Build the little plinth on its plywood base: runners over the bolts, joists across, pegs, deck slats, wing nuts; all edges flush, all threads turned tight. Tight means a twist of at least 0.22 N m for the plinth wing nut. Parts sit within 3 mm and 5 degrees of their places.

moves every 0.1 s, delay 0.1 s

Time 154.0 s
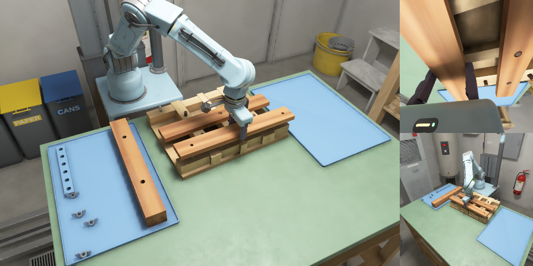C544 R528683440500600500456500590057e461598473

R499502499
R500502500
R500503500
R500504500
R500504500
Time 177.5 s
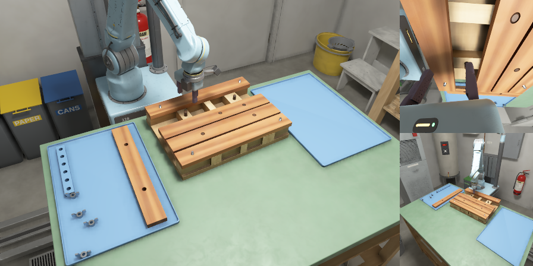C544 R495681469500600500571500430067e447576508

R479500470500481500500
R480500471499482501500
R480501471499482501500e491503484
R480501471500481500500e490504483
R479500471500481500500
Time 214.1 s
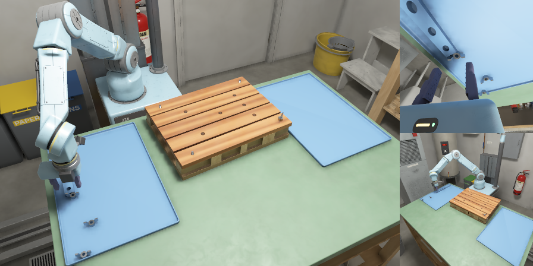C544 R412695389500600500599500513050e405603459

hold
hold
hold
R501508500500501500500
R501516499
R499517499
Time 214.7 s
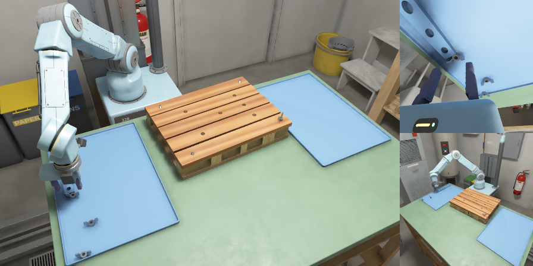C544 R412697389500600500599500512050e405604458

R496513500500500500460
R497507500500500500460
R499503500500500500460
R500500500500500500460
R500500500500500500490
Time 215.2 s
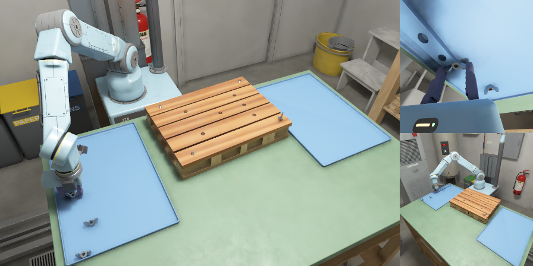C544 R411703388500600500599500512039e405606456

R500500500500500500490
R500498500500500500490
R500492500
R500483500
R500468500
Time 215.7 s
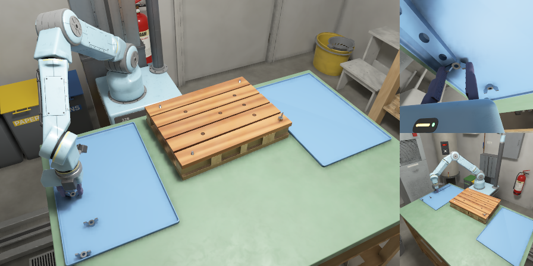C544 R411702388500600500599500512038e405606457

R502456502
R510454510500496500500
R519462518500491500500
R528475527501487500500
R534489534501485500500
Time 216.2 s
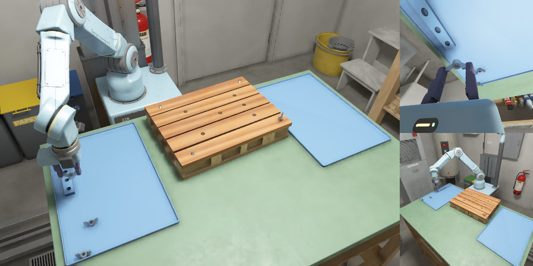C544 R415681392500600499598500519038e408595466

R537498537500484500500e509482523
R537500538500483500500
R535500537500483500500
R538500537500483500500
R537499537500483500500
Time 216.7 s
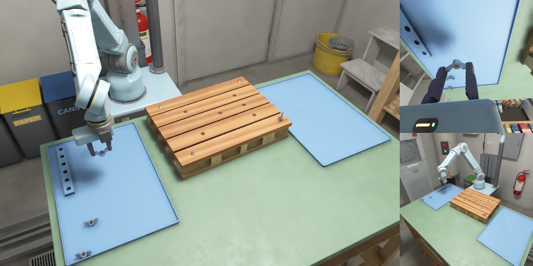C544 R435678412500600500588500547038e414585479

R537500537501483500500
R536500537501484500500
R537500537500484500500
R537500538500483500500
R536500537500483500500
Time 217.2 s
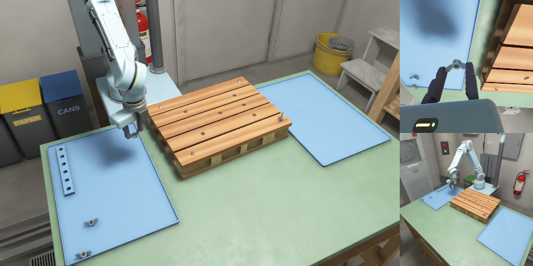C544 R456678433500600500569500573038e422580490

R536500536501484500500
R538500537501484500500
R538500538500483499500e510498507
R537500537500483499500
R536500536500483500500
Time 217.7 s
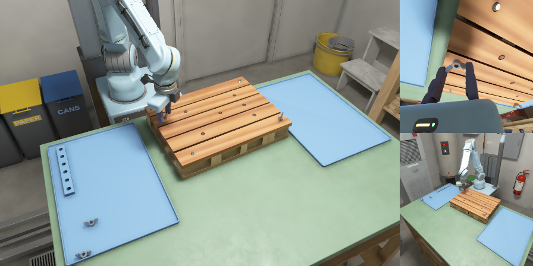C544 R476678453500600500542500591038e428577496

R537500536500483500500
R537499538501483500500
R536500537501484500500
R537500536500484500500
R538500538500483499500
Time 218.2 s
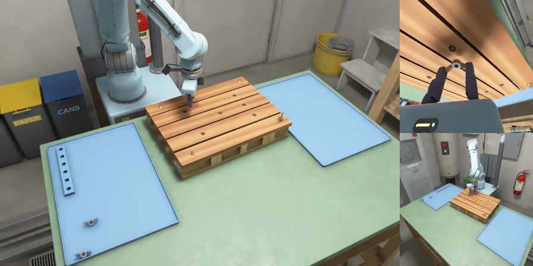C544 R494678471499600500514500599038e437577497

R537500537500484499500
R537500537500484500500
R538500537500483500500
R537500537501483500500
R537500537501483500500e530513494
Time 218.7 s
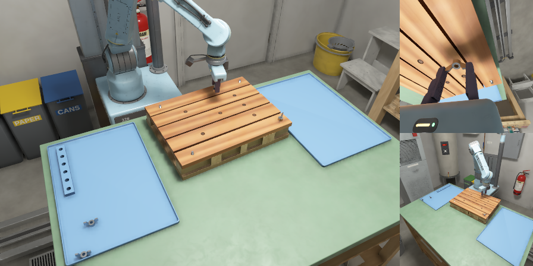C544 R517678494499600500479500598038e450581495

R536500536500484500500e532514496
R533500533500485499500
R529501530500487499500
R519505519500492500500
R510508510500495500500
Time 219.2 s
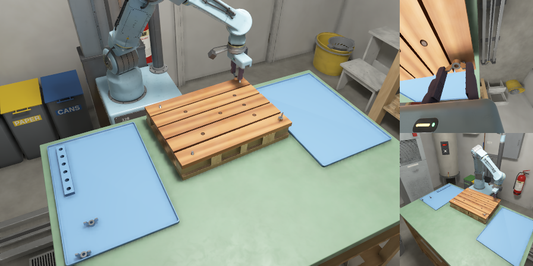C544 R536678512500600500452500588038e467588494

R504506504
hold
hold
R500500499
hold
hold
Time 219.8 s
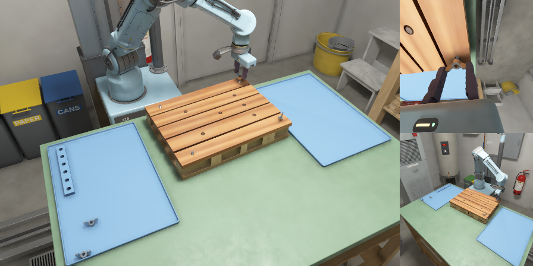C544 R539681515500600500448500585038e470590494

R501502500
R501503500
R501503500
R500503500
R500504500
R500504500
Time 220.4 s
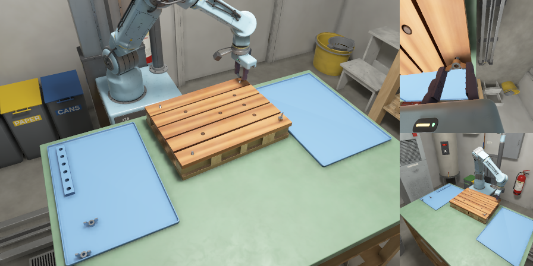C544 R539682515500600500448500585038e471591494

R500503500
R500502500500501500500
R501501500500504500500
R501501500500508500500
R502501501500512499500
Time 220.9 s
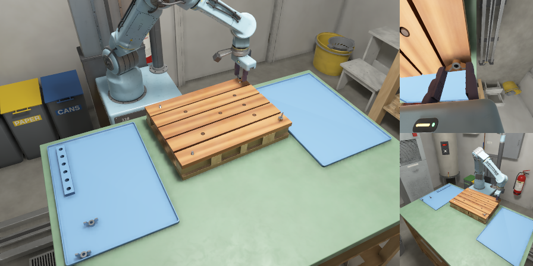C544 R539683515500600500449500586038e472591494

R503501501500516500500
R503501501500518500500
R503501501500517500500
R502500500500514500500
R502500500500510500500
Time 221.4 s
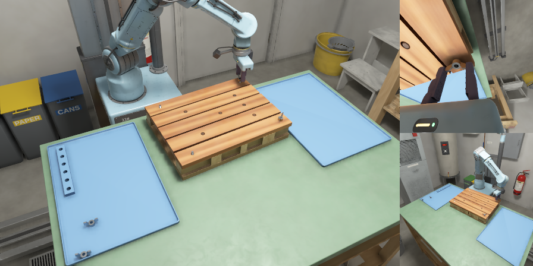C544 R540683516500600500476500597038e473591497

R501500500500505500500
hold
hold
R500500500500500500511
hold
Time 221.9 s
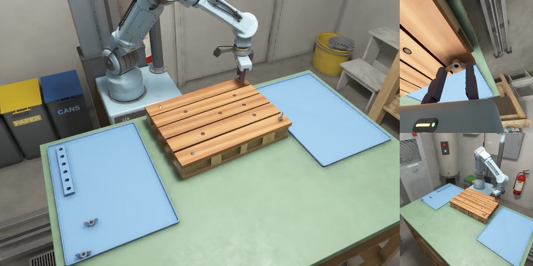C544 R541683516500600500485500599038e473590498

hold
hold
R497500501
R492501502
R489501498
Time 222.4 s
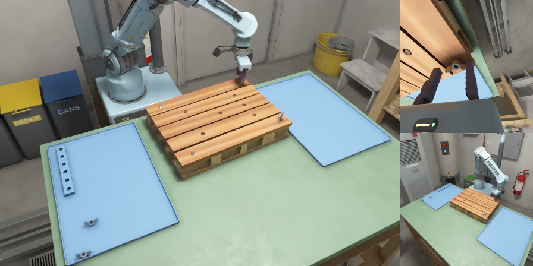C544 R540683516500600500485500599049e473590498

R491500489
R502500489
R518500501
R526501503e520514497
R527501492e517515493
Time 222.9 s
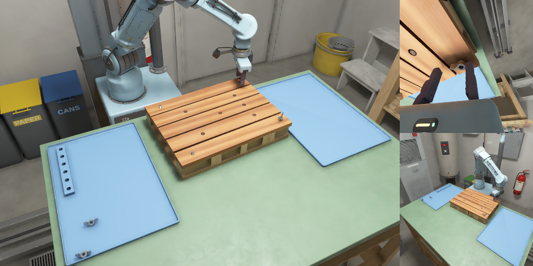C544 R540683513500600500485500599049e472590497

R515500479e507510490
R497500474e493500489
R481500480e483492492
R472500493e478487499
R474500509e483487506
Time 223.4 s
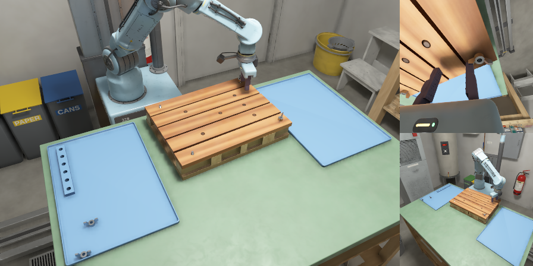C544 R542684505500600500485500599049e473593492

R484500522e493491511
R503501526e507499511
R519501522e519508507
R527500507500500500500e521513500
R527500490
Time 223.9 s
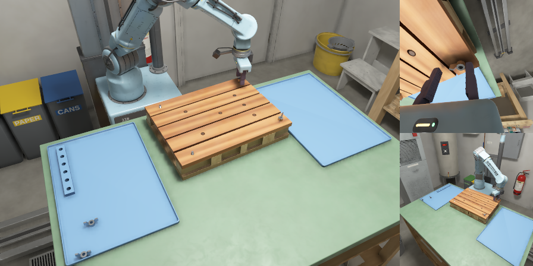C544 R540684514500600500485500599049e473591496

R514500478
R496501474
R481500481
R471500494
R474500510
